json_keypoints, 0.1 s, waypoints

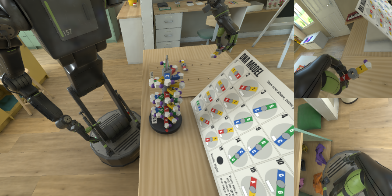R 120 -143 546, 10 87 -48, 43 -47 -77, 96, tips 15 -12 123, 21 106 124, 4 106 125, -13 107 122, -28 104 102. L 493 511 972, 0 -8 -100, -100 6 -1, 11, tips 15 -34 124, 24 -59 125, 7 -60 125, -10 -42 56, -22 -42 51. Base. Camera 713 -194 1307, -54 45 -71, 69 71 -8
{"right": {"points": [108.2, -247.8, 603.2, 95.6, -115.8, 590.2, 145.3, -170.8, 500.9], "thumb": [15.0, -12.1, 123.1], "index": [21.1, 105.7, 124.2], "middle": [4.0, 106.3, 125.3], "ring": [-12.5, 106.7, 121.6], "little": [-28.1, 104.4, 102.2]}, "left": {"points": [492.6, 519.8, 1091.6, 477.5, 511.5, 971.9, 508.1, 509.7, 972.1], "thumb": [14.7, -33.9, 123.7], "index": [24.3, -59.4, 125.3], "middle": [6.7, -59.8, 124.7], "ring": [-10.4, -42.5, 56.0], "little": [-22.1, -42.0, 51.0]}, "base": [0.0, 0.0, 0.000]}

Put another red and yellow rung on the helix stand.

{"right": {"points": [108.6, -248.6, 602.8, 96.0, -116.6, 589.8, 145.7, -171.6, 500.5]}, "left": {"points": [500.4, 453.3, 1127.1, 488.3, 447.4, 1007.4, 507.0, 440.2, 1007.5], "thumb": [17.0, -52.2, 116.9], "index": [21.7, -49.3, 121.0], "middle": [5.5, -50.4, 120.6], "ring": [-9.7, -41.9, 56.4], "little": [-21.8, -42.0, 51.1]}, "base": [0.1, -0.1, 0.000]}
